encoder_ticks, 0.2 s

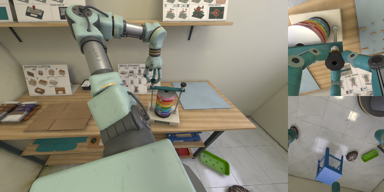R joints -46 85 76 115 -155 165 62, 281 -518 321, 0 0 -100, 42 91 0, 140, tips 0 -79 146, 67 39 146, -68 39 147. L joints 29 125 -36 111 -90 94 148, 242 557 332, 0 0 -100, -100 4 0, 27, tips 0 20 146, 19 -11 146, -19 -12 145. Torso joints 403. Base. Head 74 41. Camera 46 81 646, 21 73 -66, 96 -28 0
1521,3016,2917,3352,283,3921,2759,140,0,-79,146,67,39,146,-68,39,147,2379,3474,1642,3312,1027,3114,3737,27,0,20,146,19,-11,146,-19,-12,145,403,0,0,2048,2886,2513

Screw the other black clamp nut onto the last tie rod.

1521,3016,2917,3352,283,3921,2759,140,0,-79,147,67,39,146,-68,39,147,2379,3472,1640,3313,1025,3111,3740,12,0,9,141,2,-2,137,-5,-5,139,403,0,0,2048,2884,2513
